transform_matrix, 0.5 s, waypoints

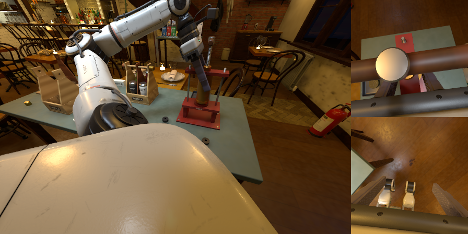R 434 -76 243, 0 0 -100, 0 -100 0, 128. L 365 447 176, 38 -28 -88, -60 -80 0, 53. Base. Head 70 40. Camera 99 80 375, 26 72 -64, 94 -34 0
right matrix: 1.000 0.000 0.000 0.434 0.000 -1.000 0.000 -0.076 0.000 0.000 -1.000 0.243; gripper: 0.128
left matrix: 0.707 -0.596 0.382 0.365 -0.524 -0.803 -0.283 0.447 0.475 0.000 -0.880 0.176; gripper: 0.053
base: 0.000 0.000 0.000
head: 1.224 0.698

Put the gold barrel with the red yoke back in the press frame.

right matrix: 1.000 0.000 0.000 0.434 0.000 -1.000 0.000 -0.077 0.000 0.000 -1.000 0.243
left matrix: 0.714 -0.591 0.377 0.363 -0.521 -0.807 -0.278 0.448 0.468 0.002 -0.884 0.186; gripper: 0.043
head: 1.223 0.699
